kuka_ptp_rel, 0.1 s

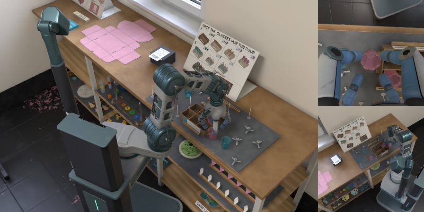R joints 81 -50 4 124 0 52 -57, 341 -321 99, 0 0 -100, 90 43 0, 58, tips 0 -38 158, 38 0 157, 0 38 158, -38 0 158. Torso joints 540. Base. Camera -783 -666 1385, 62 35 -70, 46 -89 -4

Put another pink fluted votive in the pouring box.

PTP_REL {A1 -0.05, A2 0.06, A3 0.94, A4 0.62, A5 0.00, A6 -1.56, A7 -0.02}
